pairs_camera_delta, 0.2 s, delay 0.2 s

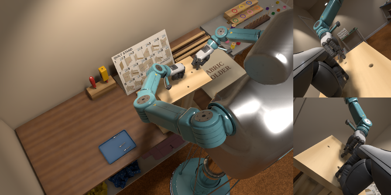R 280 -163 1474, -21 69 69, -83 25 -50, 0, tips 21 44 80, 18 46 124, 6 44 75. L 188 -113 1445, 32 36 88, -72 69 -2, 0, tips 21 -44 80, 17 -47 124, 6 -43 75. Base. Camera 2397, -2 -51 -86

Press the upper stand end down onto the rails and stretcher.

R: position x=+2 y=+11 z=+21 rotation rx=+0.3 ry=+1.0 rz=-0.7 thumb thumb_x=+0 thumb_y=+0 thumb_z=+1 index index_x=-2 index_y=+8 index_z=+2 middle middle_x=+0 middle_y=+0 middle_z=+0 | L: position x=-2 y=+14 z=+21 rotation rx=-1.1 ry=-0.8 rz=+0.6 thumb thumb_x=+0 thumb_y=+0 thumb_z=+0 index index_x=-2 index_y=-9 index_z=+3 middle middle_x=+0 middle_y=+0 middle_z=+0 | base forward=+0 left=+0 turn_left=+0.0
